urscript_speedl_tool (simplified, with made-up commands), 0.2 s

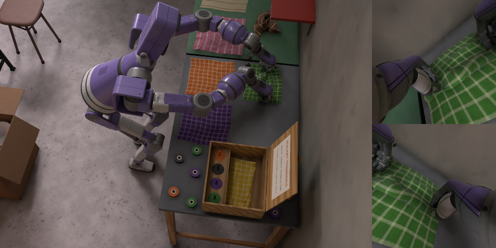R 389 1790 1175, 1 100 0, 98 -1 -20, 2, tips 16 41 120, 21 55 123, 4 62 123, -13 59 121. L 425 1790 1346, 1 100 0, -98 1 21, 2, tips 16 -44 119, 20 -57 122, 4 -65 124, -12 -61 121. Base. Camera 2583, -1 87 49, 100 1 0

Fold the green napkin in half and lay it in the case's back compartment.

right: speedl(in_tool([0.000, 0.002, -0.002, 0.00, 0.00, 0.00]), a=5)
right: rq_move(255)
right: set_thumb([0.001, 0.014, -0.004])
right: set_index([-0.002, -0.009, -0.002])
right: set_middle([0.000, -0.007, -0.001])
right: set_ring([0.000, -0.015, 0.000])
left: speedl(in_tool([0.000, 0.000, 0.000, 0.00, 0.00, 0.00]), a=5)
left: rq_move(255)
left: set_thumb([0.000, -0.009, -0.004])
left: set_index([0.002, 0.008, -0.002])
left: set_middle([-0.001, 0.008, -0.005])
left: set_ring([0.000, 0.007, 0.000])
set_base([0.000, 0.000, 0.00])
